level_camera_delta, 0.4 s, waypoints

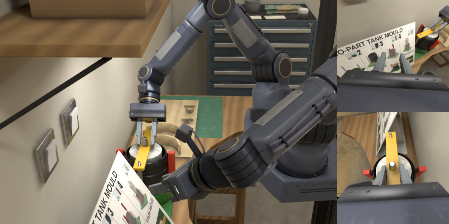R -92 663 1103, -8 68 -73, -99 0 12, 32. L -32 534 714, -63 57 52, 63 0 77, 34. Base. Camera 1662, -2 45 89, 100 3 0

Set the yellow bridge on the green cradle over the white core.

R500507500500500500469 L500500500
